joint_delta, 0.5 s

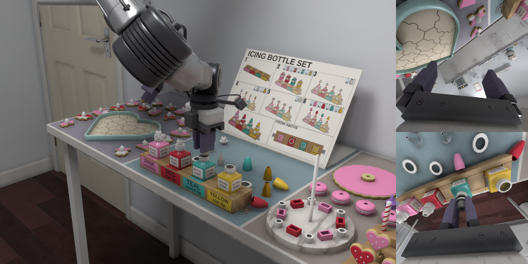R joints 49 48 -99 118 -135 71 -138, 317 -197 127, 0 0 -100, 62 -78 0, 16. L joints -21 45 -30 122 75 -80 34, 113 180 140, -50 -59 -64, 18 -79 59, 94. Torso joints 692. Base. Camera 363 -1196 570, -6 92 -38, 100 6 0

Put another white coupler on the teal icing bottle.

R491493497481492487497496 B500500500
